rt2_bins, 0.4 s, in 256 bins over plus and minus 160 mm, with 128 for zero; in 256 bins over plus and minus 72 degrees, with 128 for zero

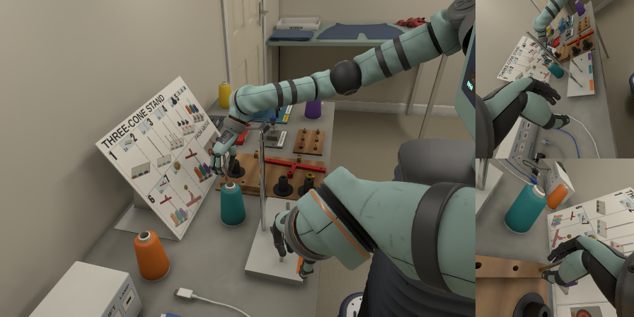R 606 -49 64, 1 -1 -100, 56 83 0, 20, tips 13 23 104, 20 56 105, 6 56 105. L 358 321 202, -1 0 -100, -66 75 0, 32, tips 13 -17 105, 20 -62 106, 5 -62 105. Base. Camera 325 627 587, 28 -78 -55, -95 -29 -7

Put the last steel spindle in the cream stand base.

0 128 128 128 128 128 128 237 128 133 128 128 123 128 128 123 128 128 128 128 128 128 128 154 128 128 128 128 128 128 128 128 128 128 128 128
